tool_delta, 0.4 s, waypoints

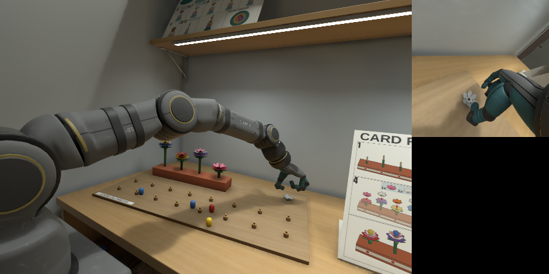R 288 271 654, 2 98 21, 99 0 -10, 24, tips 13 14 90, 13 64 91, 5 36 62. Base. Camera 314, 1 16 99, 100 -5 0

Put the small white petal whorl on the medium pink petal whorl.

R501500528500500500501t500500500i500500500m500500500 B500500500
